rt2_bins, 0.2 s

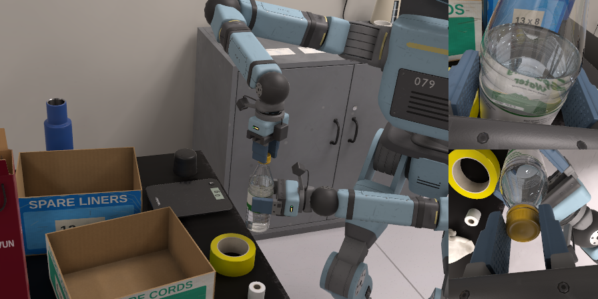R 560 -355 259, 0 -1 -100, -96 27 -1, 30. L 561 -364 136, 38 -93 0, -93 -38 0, 78. Camera 1768 85 966, -80 -36 -48, -45 89 6

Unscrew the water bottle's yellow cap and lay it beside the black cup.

0 128 128 128 128 128 128 199 128 128 128 128 128 128 50
